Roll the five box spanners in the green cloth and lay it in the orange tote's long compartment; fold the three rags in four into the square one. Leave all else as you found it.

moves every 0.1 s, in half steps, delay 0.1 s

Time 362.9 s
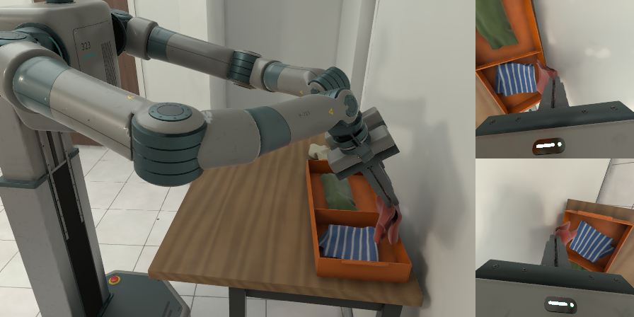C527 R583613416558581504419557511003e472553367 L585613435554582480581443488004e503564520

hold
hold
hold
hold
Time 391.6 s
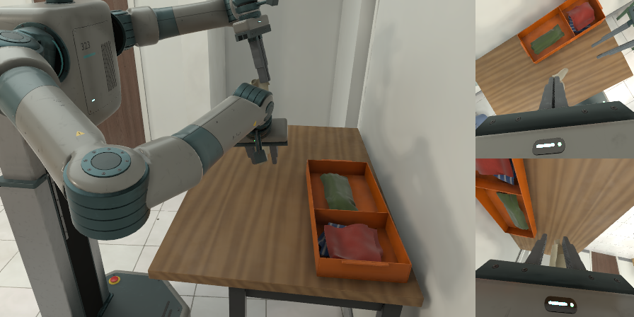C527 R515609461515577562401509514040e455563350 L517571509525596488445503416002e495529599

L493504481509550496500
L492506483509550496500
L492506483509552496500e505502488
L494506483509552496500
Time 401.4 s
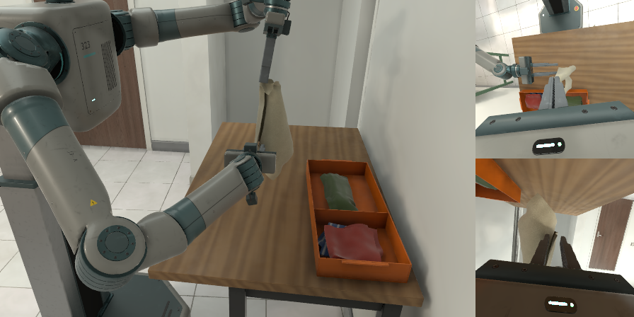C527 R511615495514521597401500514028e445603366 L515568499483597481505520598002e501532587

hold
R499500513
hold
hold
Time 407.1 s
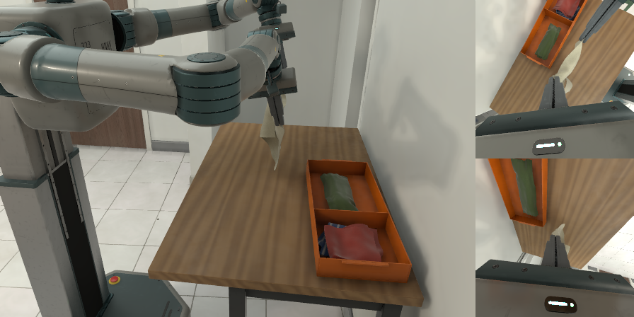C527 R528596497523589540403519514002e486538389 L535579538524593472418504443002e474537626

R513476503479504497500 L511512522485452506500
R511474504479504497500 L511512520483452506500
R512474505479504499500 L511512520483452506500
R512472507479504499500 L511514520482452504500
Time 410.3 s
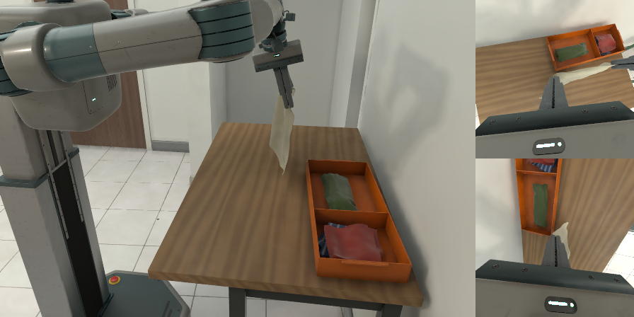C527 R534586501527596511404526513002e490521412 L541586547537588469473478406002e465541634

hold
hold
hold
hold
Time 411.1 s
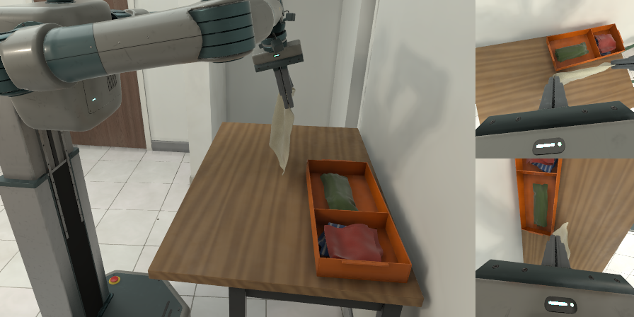C527 R534586501527596511404526513002e490521412 L541586547537588469473478406002e465541634

hold
hold
hold
hold
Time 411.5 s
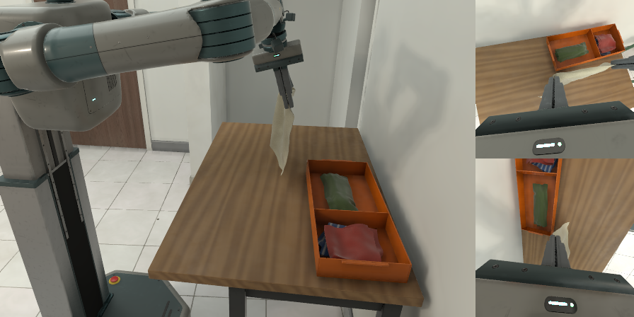C527 R534586501527596511404526513002e490521412 L541586547537588469473478406002e465541634

hold
hold
hold
hold
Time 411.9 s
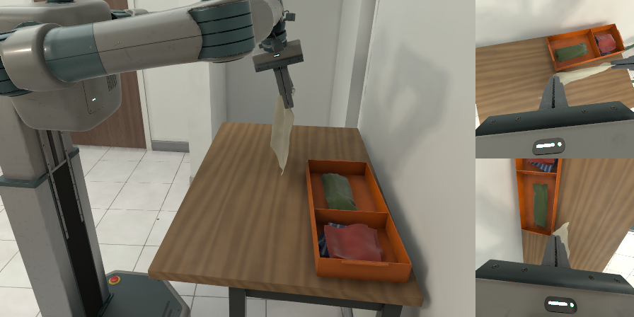C527 R534586501527596511404526513002e490521412 L541586547537588469473478406002e465541634

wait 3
R503502497 L505502497
R509506496500500498500 L515506494500500498500
R521512495499500496500 L531514493499500496500
R529516493499500494500 L543520492
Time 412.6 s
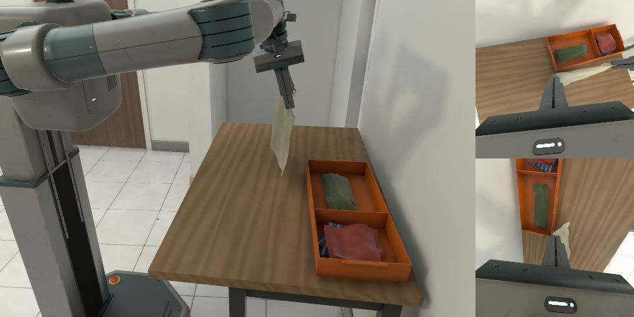C527 R536587500528595511404526513002e490522412 L543587547537587469472478406002e466542633

R537520493499500494500 L555526491499500494500
R541524492499500494500 L561530489498498492500
R539532493498500492500 L559536490
R533538492498500490500 L547544491499498494500
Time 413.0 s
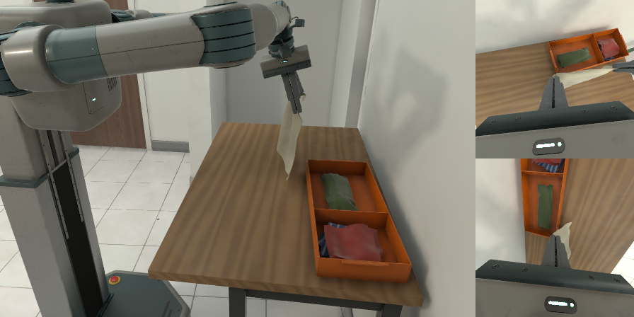C527 R542591500530595510405529513002e491525413 L552592545539586468472478407002e469545630

R515548494498502490500e503524505 L526552496
R497552497500500490500 L500558500
R475550500500500490500 L474554502
R460544503500500490500 L454546505500500502500
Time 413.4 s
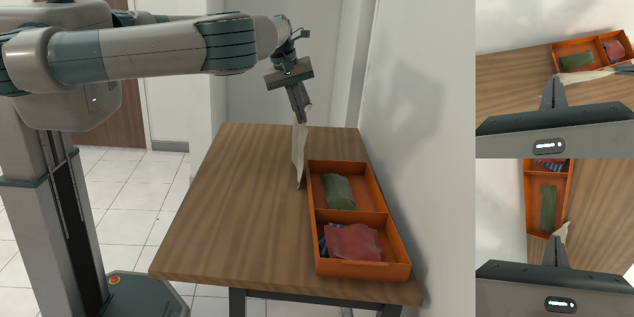C527 R544599499535593509407534513002e491528413 L554601545541585468472478407002e470549630

R448538504498500490500 L442536506501500504500e476504518
R442534506498500492500 L433532506501500506500
R440532506499500494500 L432528506501500506500
R439532504499500494500 L432528508502500508500
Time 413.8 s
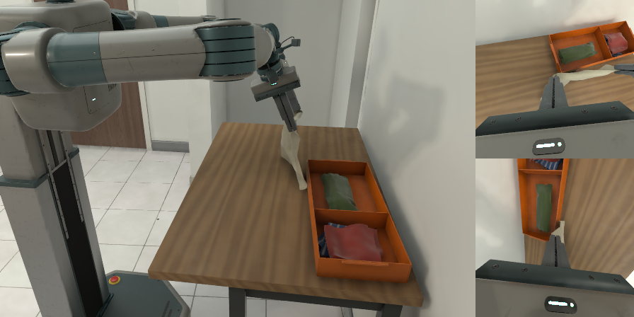C527 R536605500540591508409539513002e492531412 L545607546539586468472478406002e465549633

R440532506 L432528508
R438530507499500496500 L432530508502500508500
R438532507 L432530506500500508500
R435532505500500498500e502518510 L432528508500500508500
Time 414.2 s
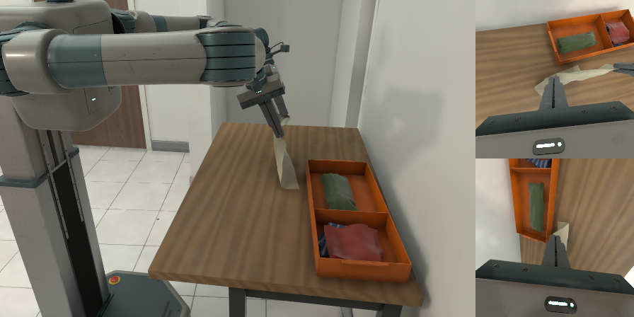C527 R527610502542591508410541512002e492533413 L535611547536588469473478406002e460550637

R437532505e502518510 L432528508502500508500
R438530507e503516512 L432530508501500506500
R438530507 L432530506501500506500
R438530507500500498500 L432530506502500508500
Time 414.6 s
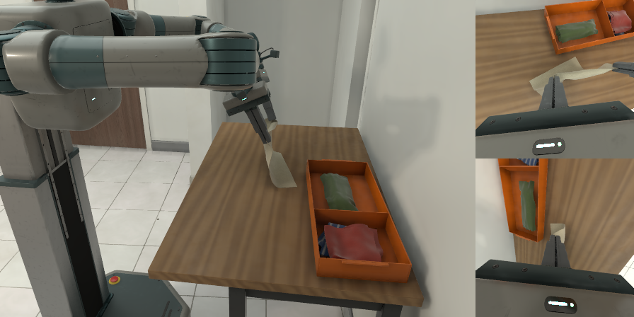C527 R517615503542590508410541513002e492536415 L525616549533589469474477406002e455550640

R438532507 L434528508502500508500
R438532507500500500500 L433528506500500508500
R438530507501500504500 L434526508500500510500
R435526505501500506500 L434526508500500510500
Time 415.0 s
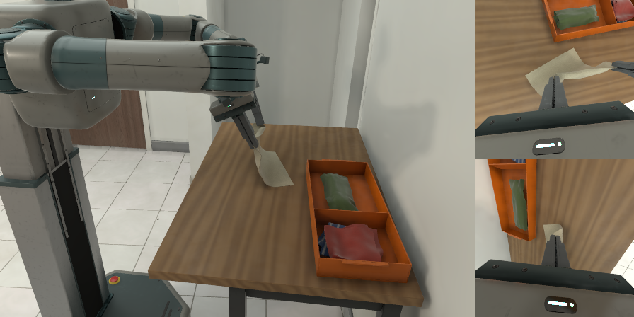C527 R508620504542590508410541512002e492540417 L515621550529591469475476406002e450550642

R435524505500500508500 L433524506503500512500
R438524507500500508500 L434522508503500512500
R442522506500500508500e502516516 L438520507503500512500
R446520507502500508500 L444520505502500510500e484500510
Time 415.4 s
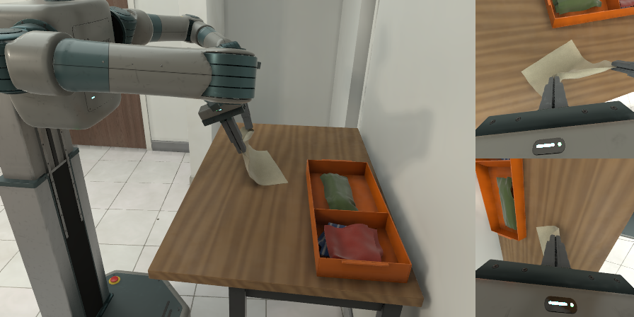C527 R498624506539592508408537513002e493544420 L505625552524593470476476406002e446550644

R454516505501500506500 L453516503500500508500
R464510503501500506500 L464510503501500506500
R475508500
L485502499
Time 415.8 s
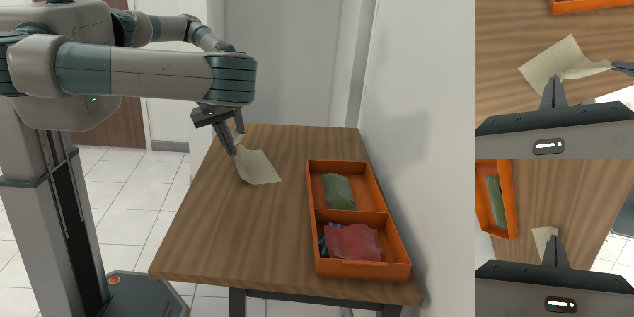C527 R492627506536593509407534513002e493546421 L499627552520593471477476406002e444550645

L494500499500500502500
hold
hold
hold
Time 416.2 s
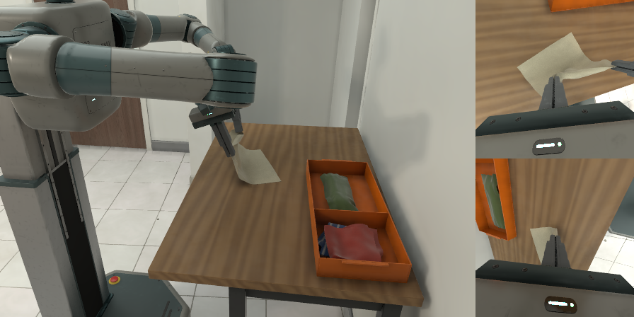C527 R492627506535593509407534513002e493546421 L498628553519594471477475406002e444550645

R502500500500498502500 L498500499500498500500
R506504501499496504500 L496504501500494500500
R513510503500492508500 L497510505500492502500
R515516505500488510500 L496514507500488502500
R520520507501486514500 L496518509500486502500
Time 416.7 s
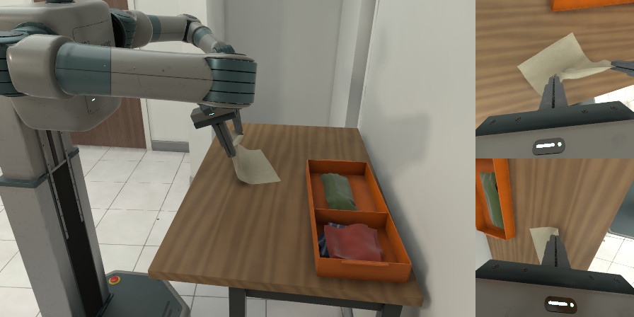C527 R493628507532594509406531510002e493546420 L498629553520594471480475405002e444551645

R525522509502484516500 L496520509500484502500
R529522510502484518500 L496522511501482504500
R529522511502482518500 L501522512501482504500
R533522511502484518500 L507522513501482504500
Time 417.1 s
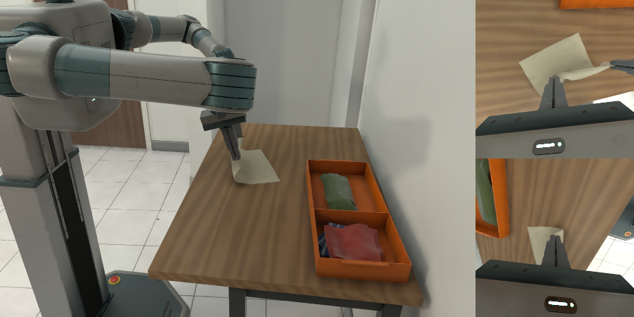C527 R497632508523597512403523502002e492548418 L498632555521594473489475404002e443551645

R538520512501486520500 L513522511501484504500
R542516511501488520500 L521520509501488506500
R544514510499490521500 L529518510499490506500
R545512510499490521500 L533516509499490506500
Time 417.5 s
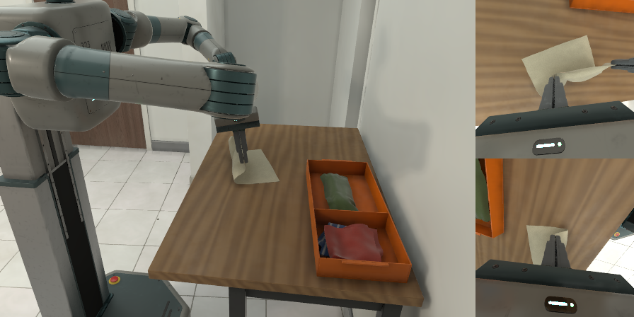C527 R504635510511598513401512495002e492551419 L500636557520595475497475403002e445553644

R545512510497490521500 L533516509499490506500
R547512509497490521500 L533518509499490506500
R547516509497492521500 L533520509500490508500
R545522510494492520500 L531524509500490508500
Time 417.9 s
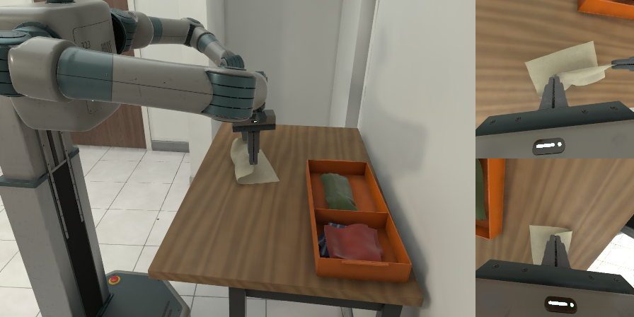C527 R511638512498599512401500489002e492554424 L506639558517595475503475403002e448555643

R541526509494492520500 L531526509502490508500
R539530509494490518500 L529530508502492510500
R537532508494490518500 L527532508502492510500
R537536508494490518500 L524534507500492510500
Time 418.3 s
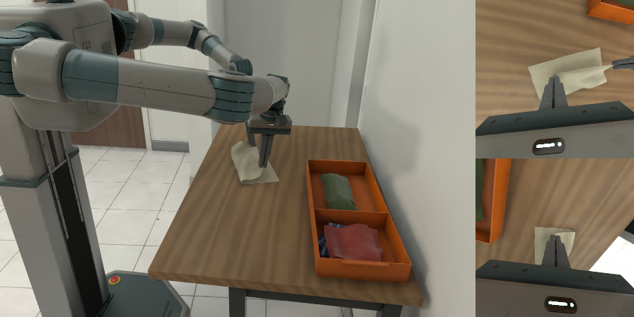C527 R518642514487599508402488485002e491559434 L511643560514596477509475403002e452557640

R535538508494492516500 L524534505500490510500
R530538507493492514500 L519532504500492510500
R524536507493494512500 L515530503502494510500
R519530504494494510500 L511524502502494510500
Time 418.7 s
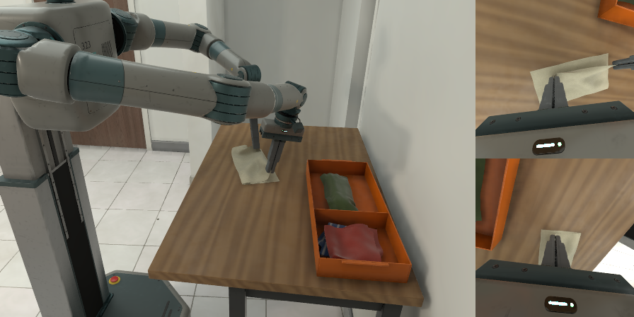C527 R524648515477597504404478481002e488564448 L515649561509597477515476404002e456560637

R513524501496496507500 L508520500502496508500
R506514499
R500506498499498502500
R497500497
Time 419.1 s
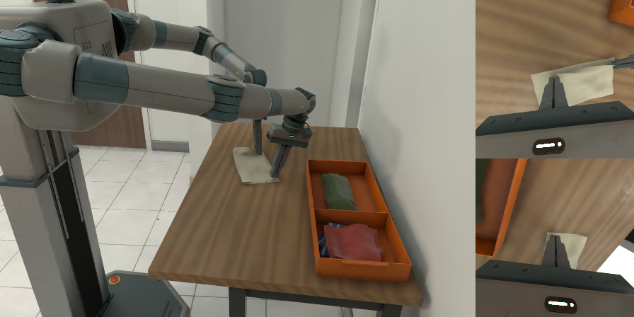C527 R527652516472596501406473479002e486566457 L516652561505597478517478404002e458561636

hold
hold
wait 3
R495496497
hold
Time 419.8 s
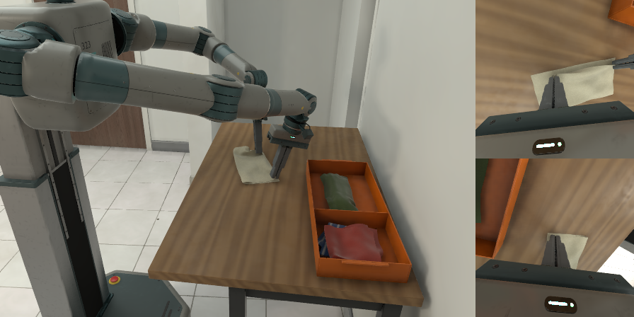C527 R527653516472596501406473479002e485566458 L516652561505597478517478404002e458561636

hold
hold
R495494497 L498492499504500501500
R493492498 L496486499509498502500e518492490
R494490499502502500500 L496474499517498504500
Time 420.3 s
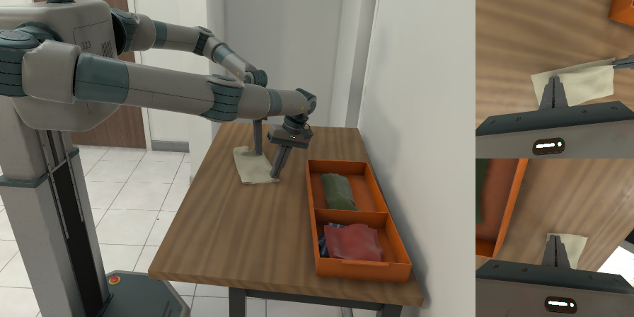C527 R527652516472596501406473479002e486566457 L516652561505598479518478404002e459561635

R494488501504502499500 L494468499524498507500
R494488501506502501500 L492464502531500509500
R493486504508502500500 L493466504535500510500
R493490506 L495472505539500509500
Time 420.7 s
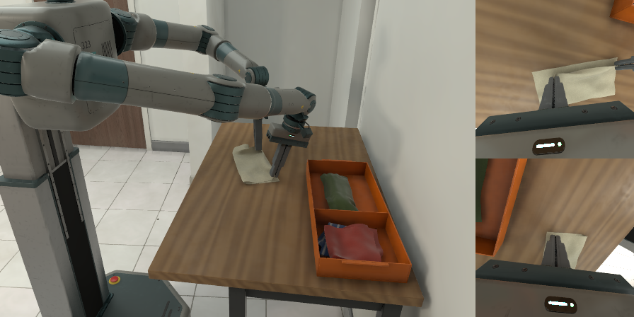C527 R526651516472596503406473479002e486565454 L516648561502600491519491402002e465559632

R494492508506502501500 L496482507541500509500
R494496510 L496488507541500509500
R494496510504500501500 L498492507537500508500
R494496508504500501500 L499494506530500507500
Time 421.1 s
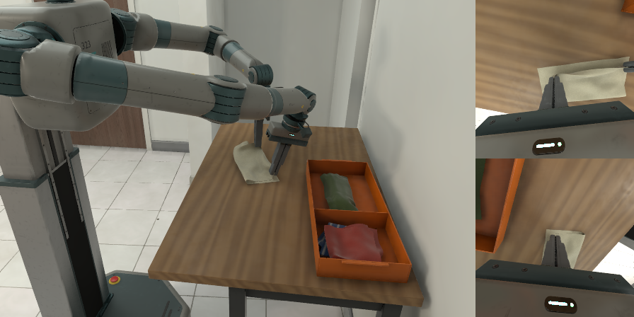C527 R526650518472596506406474480002e487566454 L515645563497599512519512403002e474560624

R495496505 L497496505524500505500
hold
L496496501509500502500
hold
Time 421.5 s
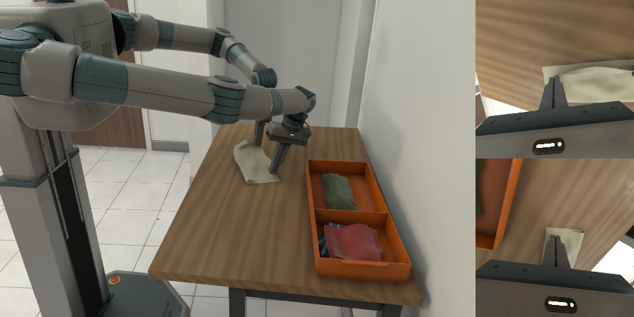C527 R526650519472596508406474479002e487566454 L515645564494597524518525405002e478560619

hold
hold
R495498497 L500500498500506500500
L500500498498512500500
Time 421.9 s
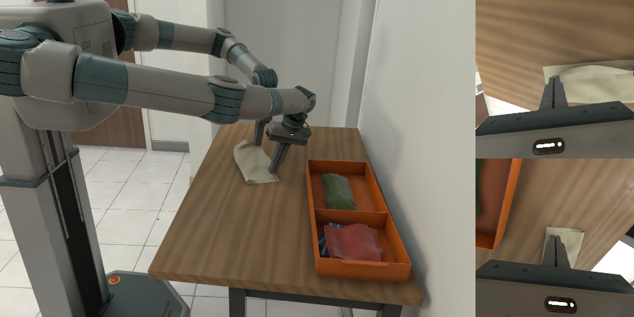C527 R526650519472596508406474479002e487566454 L515645564494597525518526405002e479560619

L500500498496520501500
L498500500494526501500
L498502500492534502500
L498502500492538502500
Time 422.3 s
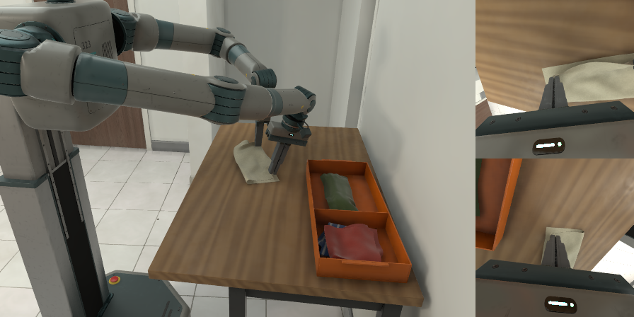C527 R525650519472596508406474479002e487566453 L516645564496597523505523403002e477560620

L500502500492542502500
L500502500492544502500
L500502500492544500500e487490515
Re501496504 L500502500492544500500
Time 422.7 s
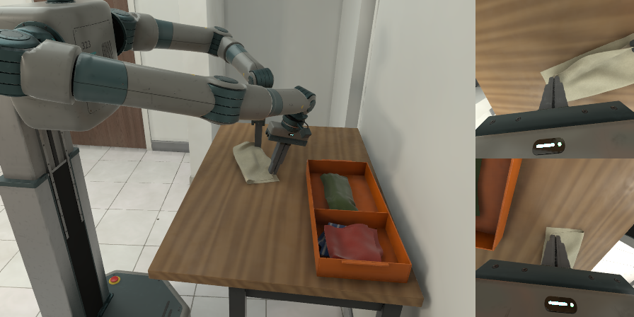C527 R525650519472596508406474479002e487566453 L516646564500598519482519403002e475559623

L500500500492544500500
R495498497 L500500500492544500500
L500500500494544499500
R495500497 L500502500494544499500
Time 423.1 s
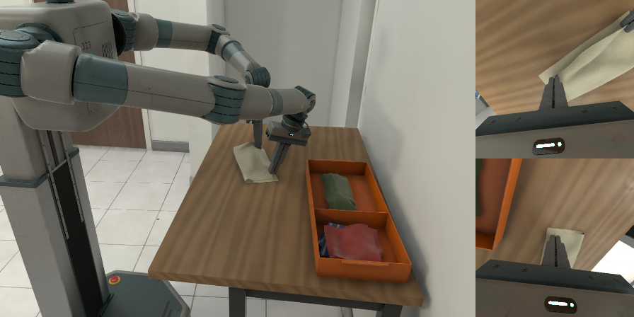C527 R525650519472596508406474479002e487566453 L516647564504599515460515410002e472558626

L500506500494544499500
R497502497 L500512500494544499500
R498506490 L501520494492536502500
R500510484496500499500 L502526489490528502500
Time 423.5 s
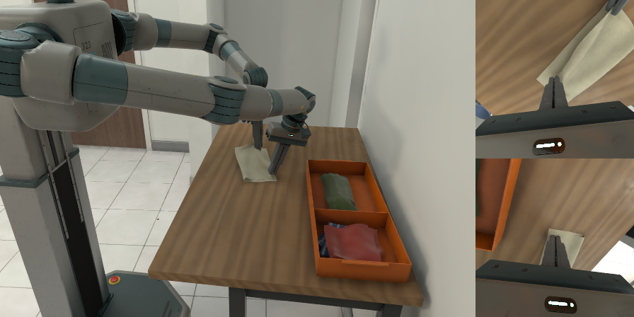C527 R525651519472596508406474479002e487566453 L517648564507599510440512421002e470558628

R501512479 L503528485491518504500
R501510479494498501500 L503524485493510504500
R500506484 L502516489495504503500
R498502490496498501500
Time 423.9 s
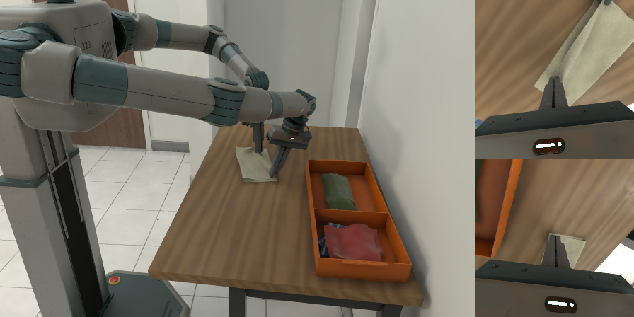C527 R526653516471596505406473479002e486567454 L517653562505600505434507425002e470560627

L497502497
hold
R497498497
hold
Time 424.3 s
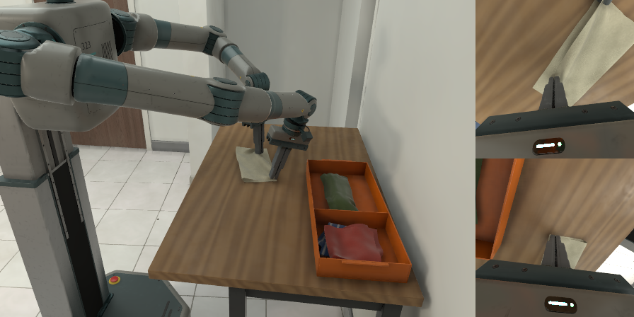C527 R526653516471596504406473479002e486567455 L517653562505600504434506425002e470560627

hold
hold
hold
R497496497500500500514 L498498499500500500514
hold
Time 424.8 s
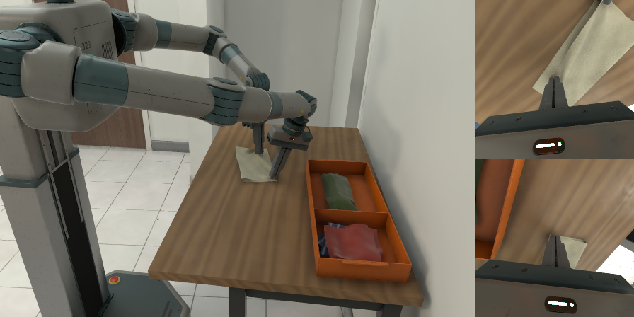C527 R526653516471596504406473479002e486567455 L517653562505600504434506425005e470560627

hold
hold
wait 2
R497492497 L498492499
R500484498 L498482499
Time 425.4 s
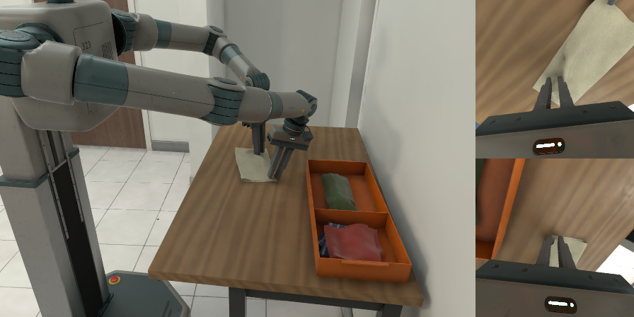C527 R526653516471596504406472479016e486567455 L517653562504600504434506425016e470560627

R505470497e501478506 L497468497
R509456496e504468507 L495452497e500478502
R505450495499506496506e511466487 L499448496500496500506e503476503
R493454496498516492500 L503454497497490503500
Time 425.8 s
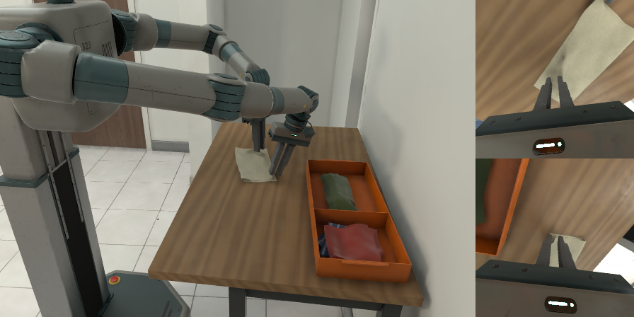C527 R528648515472596504406473480020e487563454 L517648562505600504434506425016e470557628

R480462494499528488506 L507464496495484505510
R472468494499534486500 L512470497494480508500
R470470495498536484504 L512472497494478508504
R468470495498536484500 L512474497494478508500
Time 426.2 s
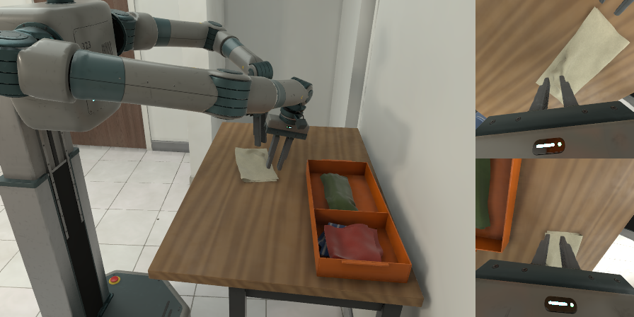C527 R525642515480598507402480495030e491558441 L519643562501600501441502419030e470555628

R469472499501536485504 L512474497494478508504
R467474500501536487500 L512476497496478507500
R468478504500538490504 L511480495498478507504
R467482508498540490500e505474485 L508486492499478506500
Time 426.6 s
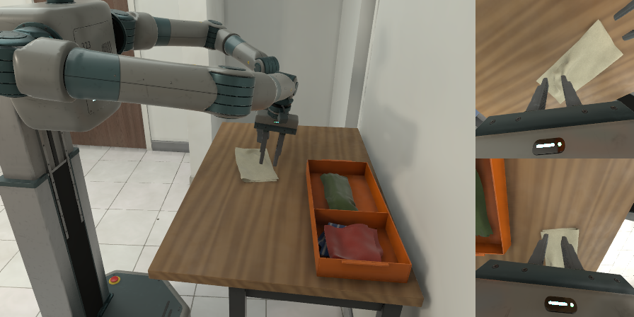C527 R520639515489599509402488515038e492554432 L521639561497600498452497413038e471554628

R469488516496540493504e502478500 L508490492499478504504
R467492518496540493500 L506492490501478504500
R468496522497540495504 L506494490501478504504
R466496522497542495500 L505494488501478504500
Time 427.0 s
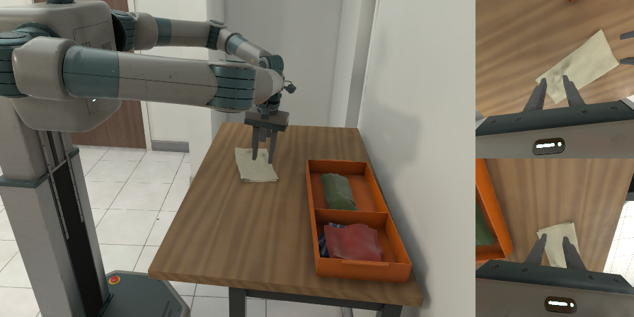C527 R516637518496599509407493536046e492551432 L522638560495600498463496407046e473554626

R468498522497542495504 L505496488501478504504
R466496522497542495500 L505496488503478503500
R468496522497542495504 L504496489503478503504
R468496522497542495500 L505496488503478503500
